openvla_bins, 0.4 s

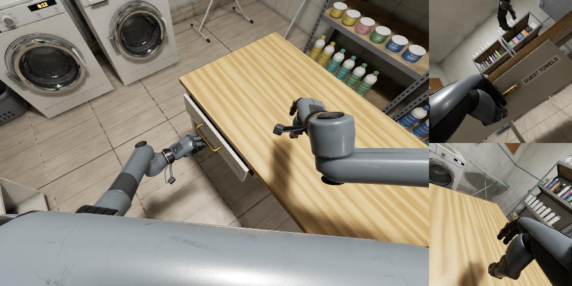R 234 -57 595, 4 31 95, 25 -92 30, 54, tips 16 11 124, 27 82 125, 6 82 125, -16 82 121. L -57 15 876, 60 -4 80, -55 70 45, 3, tips 17 -37 123, 24 -57 125, 6 -57 125, -13 -57 121. Base. Head 5 62. Camera 1483, 0 -47 -88

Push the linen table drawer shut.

128 128 128 128 128 128 144 128 128 128 128 128 128 128 128 128 128 128 128 134 124 131 128 128 128 18 128 128 128 128 128 128 128 128 128 128 128 128 128 128 128 128 128
